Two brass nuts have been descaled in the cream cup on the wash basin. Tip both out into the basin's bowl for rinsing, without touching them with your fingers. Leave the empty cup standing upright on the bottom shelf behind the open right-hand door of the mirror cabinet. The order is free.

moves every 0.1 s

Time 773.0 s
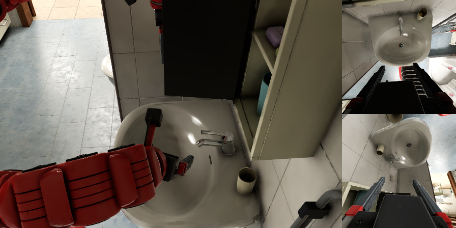C545 R500629354522568570406497533080e440603310 L494626442500600500508500400080e447564455

R498499500 L498499500
R499500500 L499500500
R499504500e501504499 L499504500e502504499
R499509501e501510499 L499509500e502509499
R498515501e501516499 L498515500e502516499
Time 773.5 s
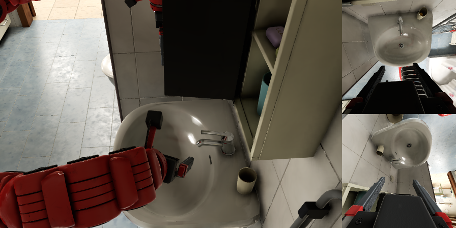C545 R500631354522568570406497533080e440604310 L494628442500600500508500400080e447565454

R498521501e501522499 L498521501e501521499
R498526501e501527500 L499526501e501526499
R498532500e501531501 L499532501e501530499
R498532500e501531501 L499532500e502530499
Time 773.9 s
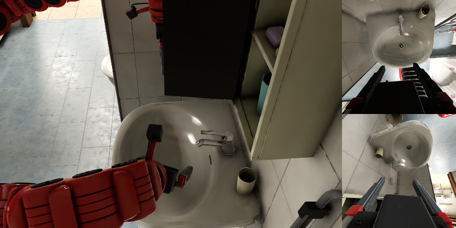C545 R500640354522568570406498533080e440612310 L494637442500600500508500400080e447573454

R499528501e501528500 L498528500e501528499
R499526501e501527499 L498525501e501526499
R498527501e501528499 L498526501e501527500
R498527500e501528499 L499527501e502527499
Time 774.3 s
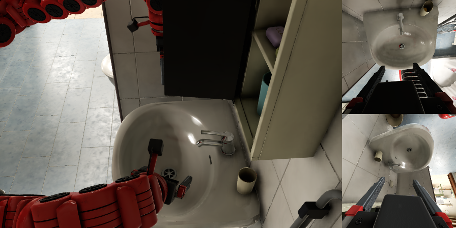C545 R500648354522568570406498533080e440622311 L494645442500600500508500400080e447582455

R498526500e501527499 L499526500e502527499
R499525500e501526498 L499525500e502525499
R499526501e501527499 L498525500e502526499
R499526501e501527499 L498526501e502526499
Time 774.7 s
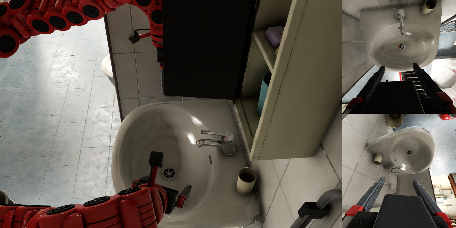C545 R500658354522568570406497533080e440630311 L494654442500600500508500400080e447590454

R498525500e501527499 L498525501e502526499
R498524500e501526498 L499525501e502525499
R498526500e501527499 L499526500e502526499
R499526501e501526499 L499526500e502526499
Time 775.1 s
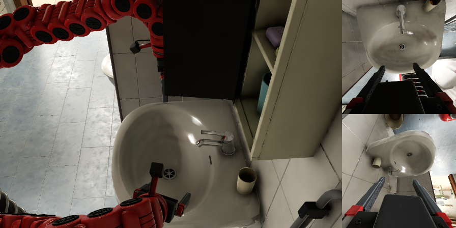C545 R500667354522568570406497533080e440639311 L494663442500600500508500400080e447599455

R499525501e501526499 L499525500e502525499
R499525501e501526499 L499525501e501526499
R498526500e501527498 L499525500e501526499
R498526500e501528499 L498526500e501527499
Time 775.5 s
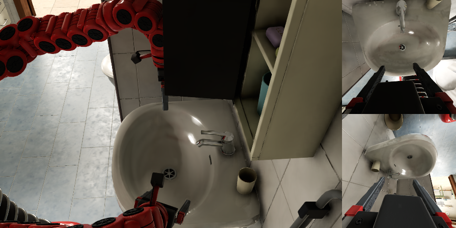C545 R500674354522568570406497533080e440647311 L494671442500600500508500400080e447608455

R498526500e501528499 L498526500e501527499
R499526500e501528499 L498527500e502527499
R499526501e501527499 L499526501e502527499
R499527501e501527499 L499527501e502527499
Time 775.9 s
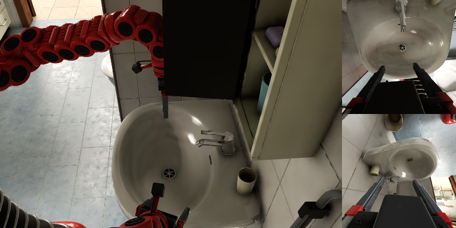C545 R500683354523568570406497533080e440656311 L494679442500600500508500400080e447617454

R499526501e501527499 L499526500e502527499
R499524500e501526498 L499524500e502525499
R499519500e502522496 L499519500e502522499
R498513500e502516497 L499512500e502515499
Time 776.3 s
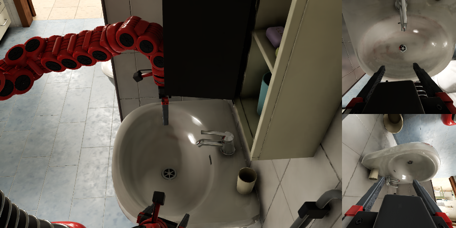C545 R500691354522568570406497533080e440665310 L494688442500600500508500400080e447625454

Re502509497 L499506500
hold
hold
hold
hold
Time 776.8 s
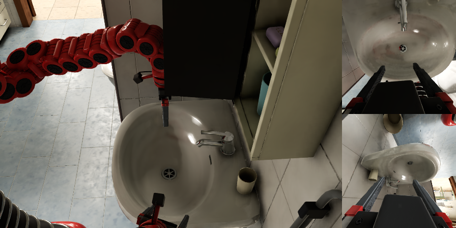C545 R500693354522568570406497533080e440667310 L494689442500600500508500400080e447627454

R501504503497497497500
R504509505493493494500e504501510
R507515507489489490500e508502516
R508518508487487488500e510504521
